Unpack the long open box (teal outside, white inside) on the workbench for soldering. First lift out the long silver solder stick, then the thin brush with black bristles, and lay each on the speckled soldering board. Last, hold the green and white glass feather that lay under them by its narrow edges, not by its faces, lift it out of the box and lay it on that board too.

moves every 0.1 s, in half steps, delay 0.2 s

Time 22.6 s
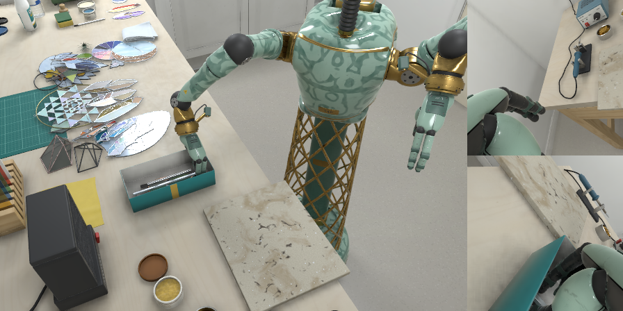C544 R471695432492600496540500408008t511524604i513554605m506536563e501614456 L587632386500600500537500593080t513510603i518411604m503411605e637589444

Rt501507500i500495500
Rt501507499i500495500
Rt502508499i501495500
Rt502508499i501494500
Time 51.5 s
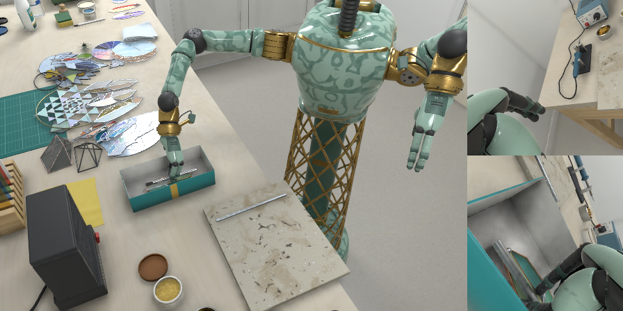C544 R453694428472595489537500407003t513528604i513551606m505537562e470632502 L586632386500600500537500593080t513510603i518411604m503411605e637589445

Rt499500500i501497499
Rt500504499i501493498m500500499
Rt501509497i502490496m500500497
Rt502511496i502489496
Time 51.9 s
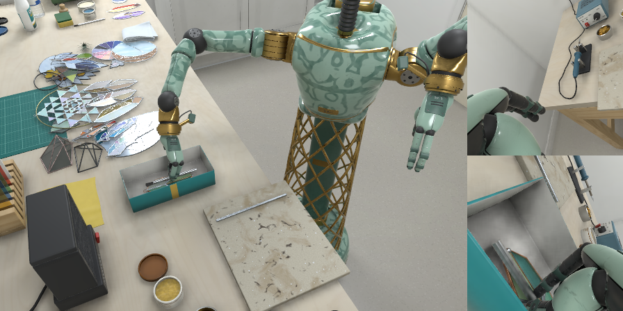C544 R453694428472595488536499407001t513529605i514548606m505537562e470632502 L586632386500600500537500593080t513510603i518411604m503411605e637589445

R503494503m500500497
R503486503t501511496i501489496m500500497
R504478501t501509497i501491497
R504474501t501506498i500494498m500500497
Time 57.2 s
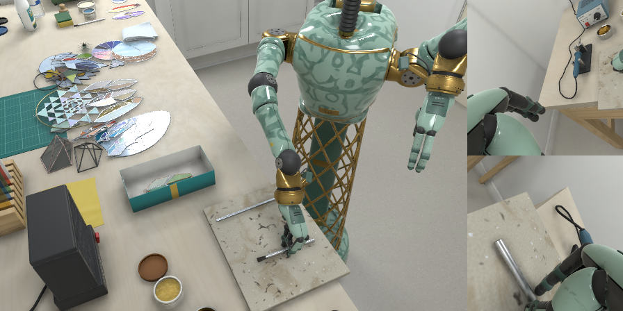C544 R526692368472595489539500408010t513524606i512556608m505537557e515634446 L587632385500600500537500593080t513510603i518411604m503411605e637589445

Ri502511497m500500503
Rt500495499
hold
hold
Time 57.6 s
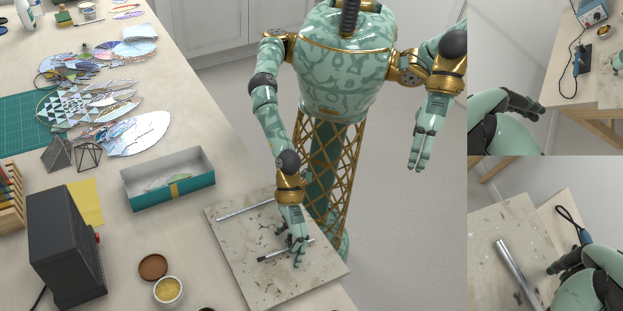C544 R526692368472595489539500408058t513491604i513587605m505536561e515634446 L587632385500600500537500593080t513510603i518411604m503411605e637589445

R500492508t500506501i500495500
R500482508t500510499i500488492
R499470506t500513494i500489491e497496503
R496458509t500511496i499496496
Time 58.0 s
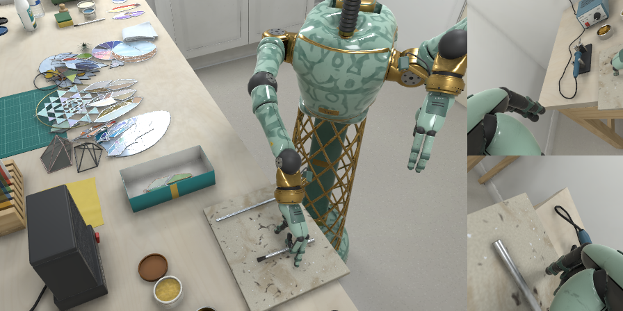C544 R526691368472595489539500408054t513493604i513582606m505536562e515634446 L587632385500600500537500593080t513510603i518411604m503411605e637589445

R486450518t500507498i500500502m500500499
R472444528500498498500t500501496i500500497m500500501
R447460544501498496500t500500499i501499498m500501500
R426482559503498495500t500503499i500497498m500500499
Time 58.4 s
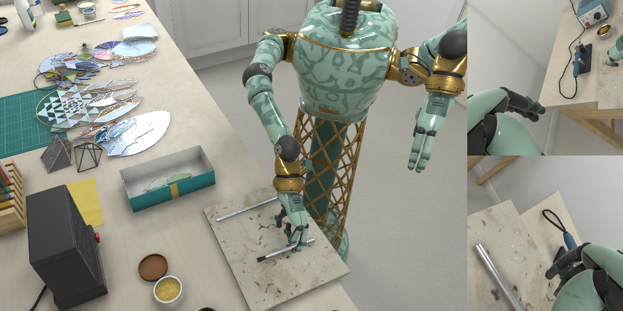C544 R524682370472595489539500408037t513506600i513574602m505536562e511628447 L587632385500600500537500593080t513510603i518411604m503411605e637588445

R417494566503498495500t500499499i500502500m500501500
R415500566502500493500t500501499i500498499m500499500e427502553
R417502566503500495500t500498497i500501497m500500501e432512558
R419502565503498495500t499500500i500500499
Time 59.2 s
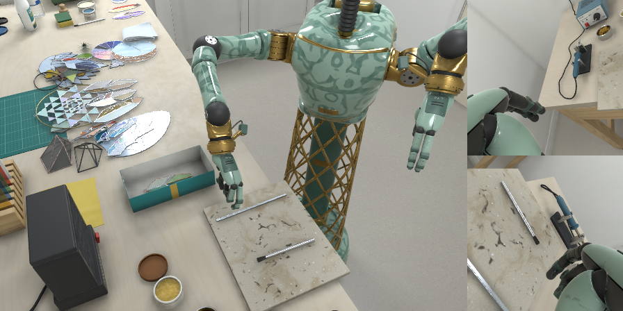C544 R490678395481598491541499409034t513507597i513571598m505537561e481622471 L586632386500600500537500593080t513510603i518411604m503411605e637589445

R417502564505500495500
R419502563505498495500
R420502561503498497500
R426502557503498497500
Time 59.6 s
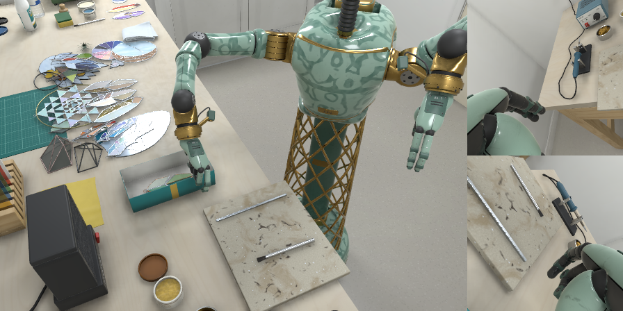C544 R471678409485599492542499409037t513505596i513573596m505537562e474626485 L586632386500600500537500593080t513510603i518411604m503411605e637589445

R436502551503500497500
R448502542501500498500
R464500529
R478500520502500500500
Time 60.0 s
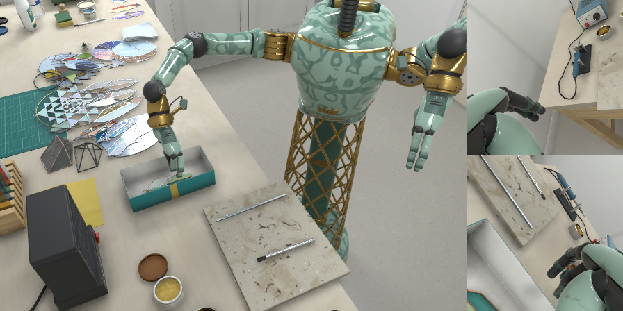C544 R455679421488599494544499410038t513505596i513573596m505537562e471630493 L586632386500600500537500593080t513510603i518411604m503411605e637589445

R490500511
hold
hold
R505518503
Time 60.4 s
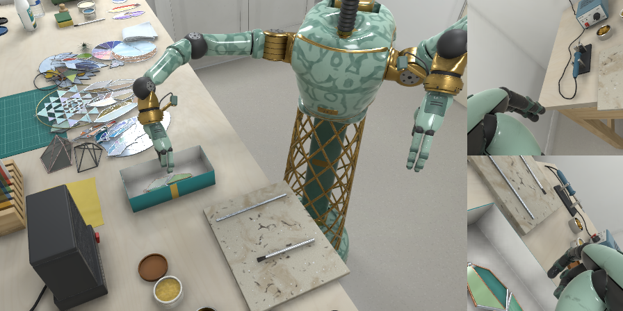C544 R450679424489599494544499410038t513505596i513573596m505537562e471631493 L586632386500600500537500593080t513510603i518411604m503411605e637589445

R505536503
R504542501
R504542501e500524490
R504542501
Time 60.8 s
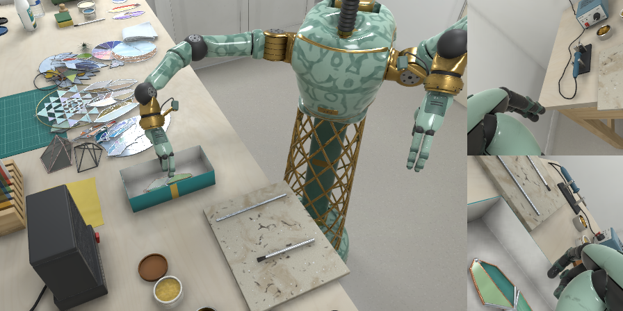C544 R450684425489599494544500410038t513505596i513574596m505537562e471632493 L586632386500600500537500593080t513510603i518411604m503411605e637589445

R503542503
R503536503
R502534501t500497499i500503500
R501530498t500495499i500503500
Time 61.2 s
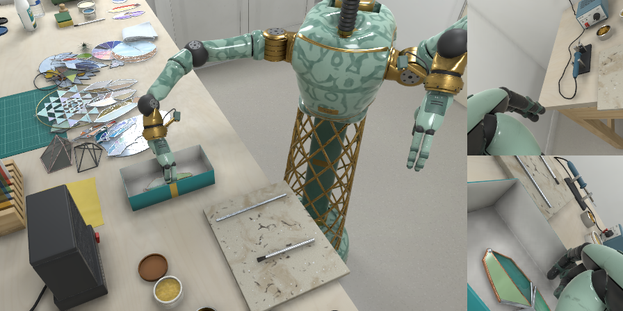C544 R451693425489599494544499410033t513508596i513572596m505537562e471636492 L586632386500600500537500593080t513510603i518411604m503411605e637589445

R501520498t500494499i500504500
R502512500t500493499
Rt501492499
Rt501491499i500504499
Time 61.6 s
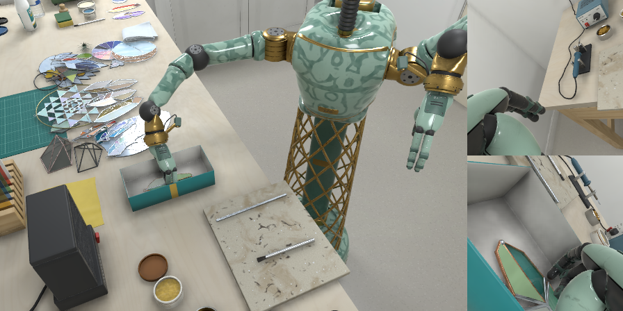C544 R451697424489599493544499410032t512509595i512572597m505537562e471639490 L586632386500600500537500593080t513510603i518411604m503411605e637589444

Rt501490500i500505500
Rt501496497i500499495
R502508501t501501496i501498495
R502510501i501498496
R502510501i500502500
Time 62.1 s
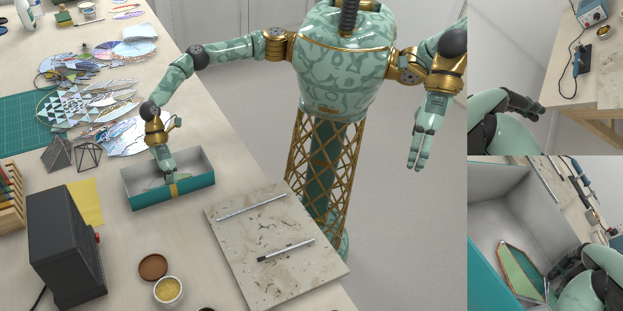C544 R451697424489599493544498410030t512510594i512569594m505537562e471639490 L586632386500600500537500593080t513510603i518411604m503411605e637589444

R502508501t500499500i500497500m500500499
Rt500504500i501492499m500500497
Rt501508500i502488498
Rt501508499m500500497
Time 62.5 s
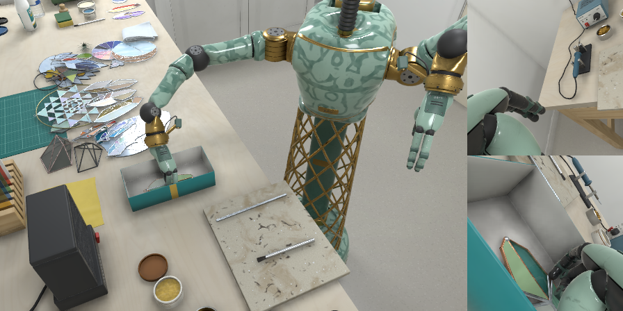C544 R451698424489599493544499410028t512513591i513569593m505537562e471639490 L586632386500600500537500593080t513510603i518411604m503411605e637589444

Rt501510498i502487496m500500497
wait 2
R503504503502494501500m500500497
R505504503502488501500
R507502504502482500500
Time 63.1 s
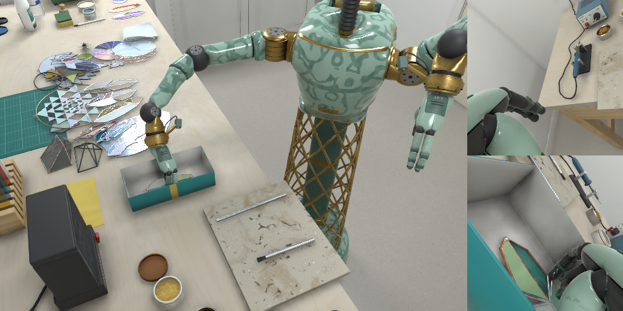C544 R451698424489599493544499410028t512513592i513569592m505537557e471639490 L586632386500600500537500593080t513510603i518411604m503411605e637589444

R510500506502478500500m500500498
R510498506502478501500
R510496506500482502500
R507488504500490500500i502488496m500501499
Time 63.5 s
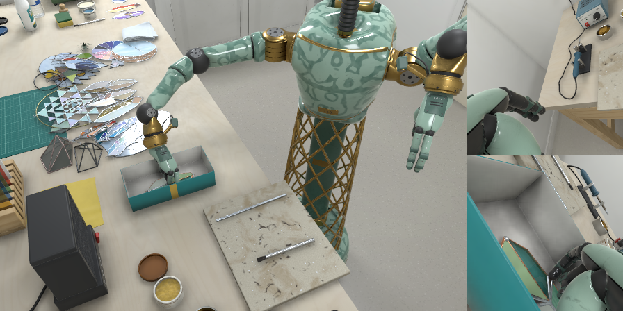C544 R451698424490599493555499416028t513512591i513569592m505537554e472640487 L586632385500600500537500593080t513510603i518411604m503411605e637589444

R505480505
R505474503
R505468503
R505456503
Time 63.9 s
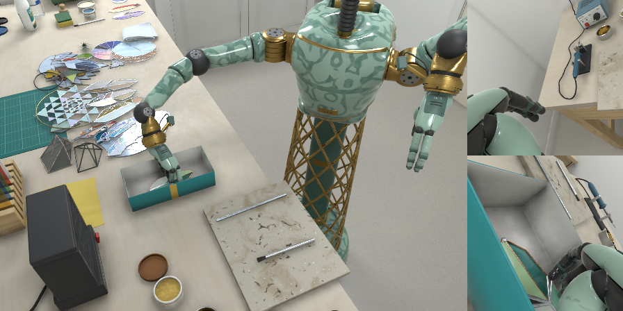C544 R452696425491599493562500421028t513512592i513568592m505537553e472639487 L586632386500600500537500593080t513510603i518411604m503411605e637589445

R505446503
R505438503
R505436503
R505444503
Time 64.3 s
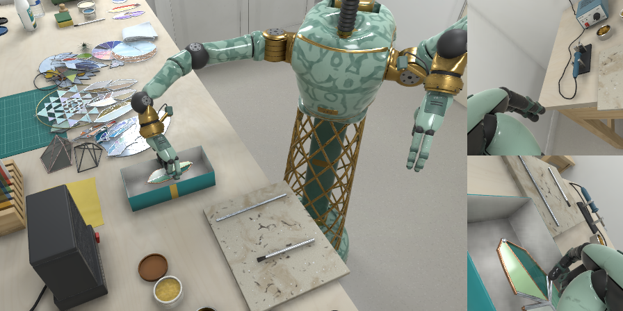C544 R452687425491599492562500421029t513512592i513568592m505538553e472635488 L586632386500600500537500593080t513510603i518411604m503411605e637589445

R505460503
R505480503
hold
R505498503
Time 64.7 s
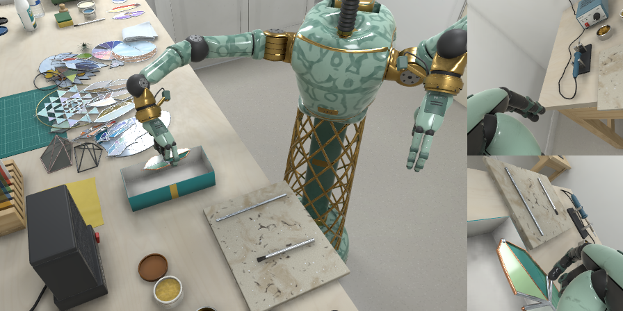C544 R452675425491599492562500421029t513512592i513568592m505538553e472630489 L586632386500600500537500593080t513510603i518411604m503411605e637589445

hold
R506498501
R514500497
R524500490
R535498483
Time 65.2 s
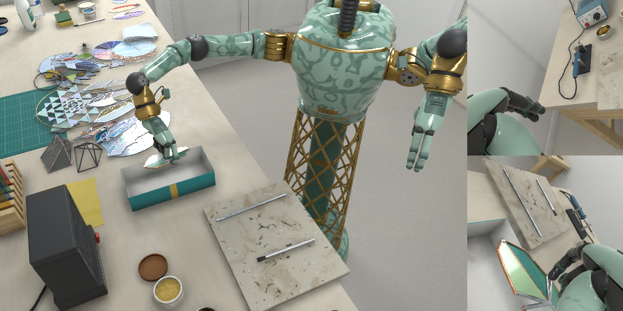C544 R452674425491599493562500421029t513512592i513568592m505538553e472630489 L586632386500600500537500593080t513510603i518411604m503411605e637589445

R544498479
R553498474498502500500e501502496
R560498469500504500500e503502489
R568498465
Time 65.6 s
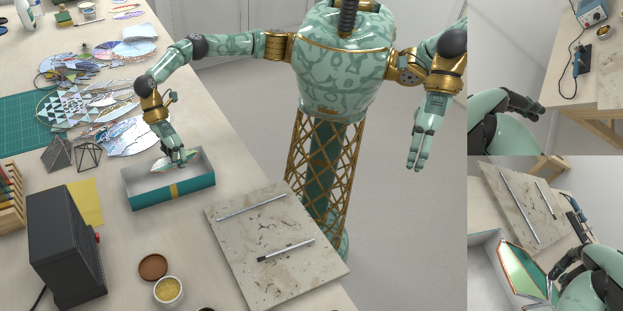C544 R459674421490599493561500421029t513512592i513568592m505538553e472629489 L586632386500600500537500593080t513510603i518411604m503411605e637589445

R574500459500502500500
R576500459
R576498459498502499500
R574498459498504499500
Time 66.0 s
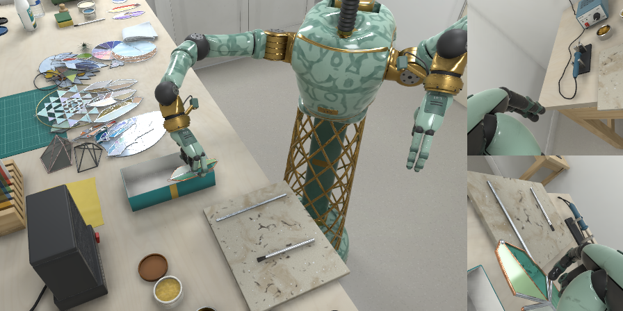C544 R473674412490599493559501420029t513512592i513568592m505538553e473628486 L586632386500600500537500593080t513510603i518411604m503411605e637589445

R574498459
R576498459500502500500
R576498459500504500500e531496449
R575500461e535498448
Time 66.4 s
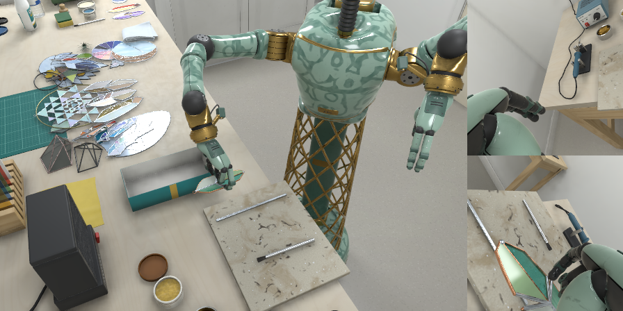C544 R489674402490599493558500418029t513512592i513568592m505538553e477624477 L586632386500600500537500593080t513510603i518411604m503411605e637589445

R572500460498502499500e541494449
R570502460498502499500e545498448
R568510465498504500500e545506450
R555526472
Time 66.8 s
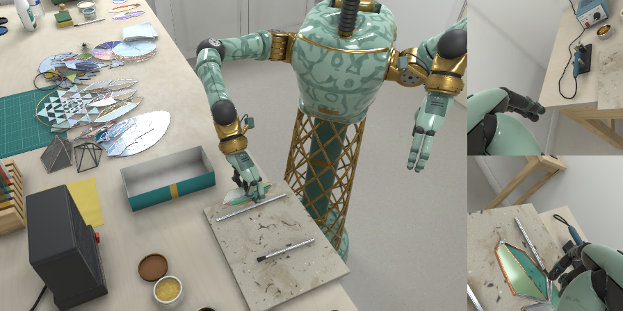C544 R505674392490599494556500417029t513512592i513568592m505538553e485622466 L586632385500600500537500593080t513510603i518411604m503411605e637589445

R539540482
R520550491500500498500
R506554499
R501550504
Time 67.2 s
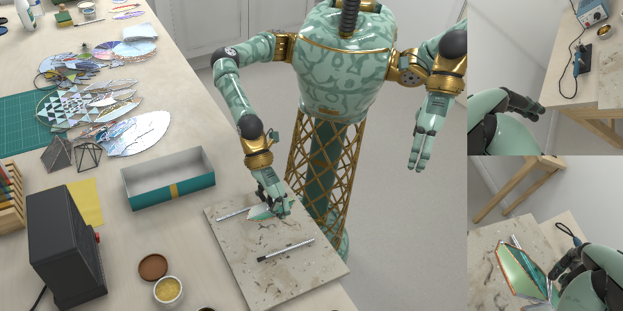C544 R518680385489599494554500416029t513512592i513568592m505538553e493624458 L587632385500600500537500593080t513510603i518411604m503411605e637589445

R499540506
R499528506
R501522506
R501516504
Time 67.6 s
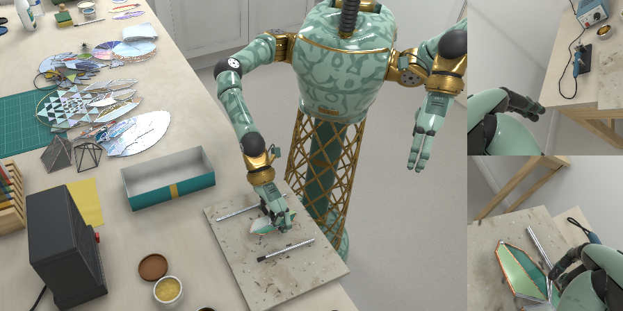C544 R519692384490599494554500416029t513512592i513568592m505538553e494630455 L586632385500600500537500593080t513510603i518411604m503411605e637589445

R499512504
R499506504
hold
hold
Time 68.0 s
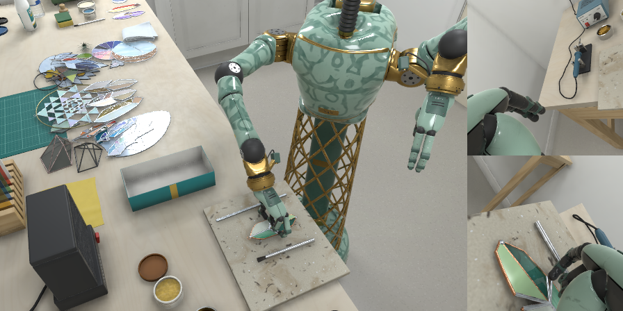C544 R519695384490599494554500416029t513512592i513568592m505538553e495632455 L587632385500600500537500593080t513510603i518411604m503411605e637589445

hold
hold
R499500506
R498500509
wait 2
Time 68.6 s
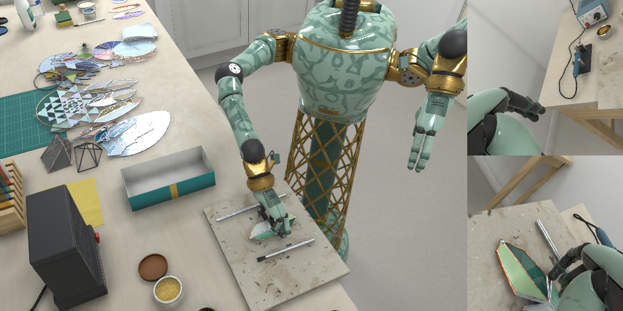C544 R519695384490599494554500416029t513512592i513568592m505538553e495632455 L587632385500600500537500593080t513510603i518411604m503411605e637589445

Rt499511497
hold
Rt500507498i501493498
R499496506t501501500i500499500
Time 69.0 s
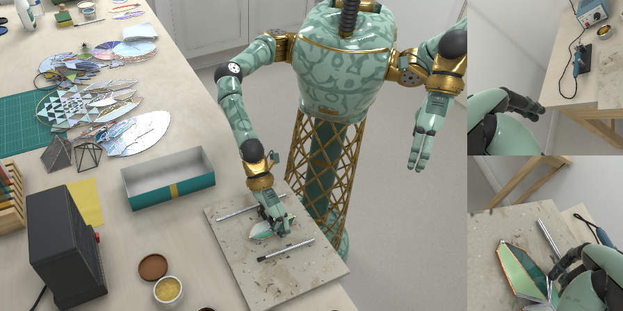C544 R518695384490599494554500416029t513511592i513568592m505538553e494632455 L587632385500600500537500593080t513510603i518411604m503411605e637589445

Rt501499500i500501500
R501496504t500497501i500503502
R501494504t500496502i500505503
R501490506t500492506i500508507m500499504
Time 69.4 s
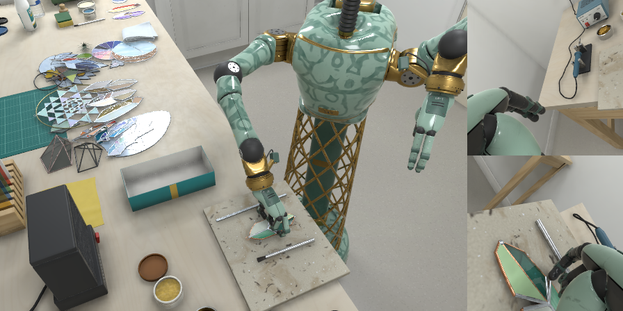C544 R518695384490599494554500416030t513510592i513569592m505538553e494631455 L587632385500600500537500593080t513510603i518411604m503411605e637589445

R501482506t500494506m500500505
R499474504i500503504m500500506
R499462506t500498502m500500505
R502448510m500500504
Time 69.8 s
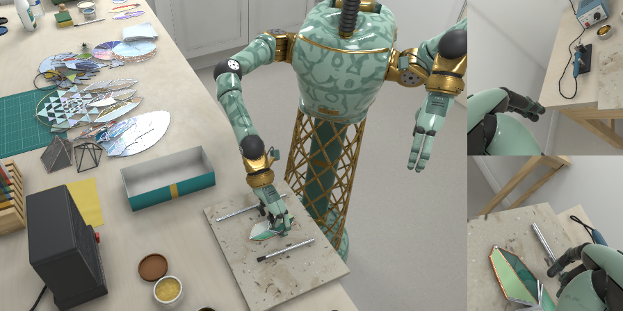C544 R518692384490599493554500416041t513503598i513577599m505537557e494630456 L587632385500600500537500593080t513510603i518411604m503411605e637589445

R502436518m500499503
R502428534e483462525
R503428547m500500501e480458534
R504440549e483464533
